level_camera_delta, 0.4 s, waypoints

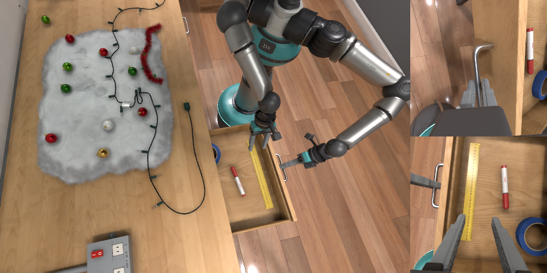R 240 785 274, 7 95 -32, -98 0 -21, 44. L 379 901 224, -58 81 -11, -79 -59 -16, 10. Camera 935, 4 93 37, 100 -4 0

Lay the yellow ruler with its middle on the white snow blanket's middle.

R527606501518500504499 L506501497499500499490
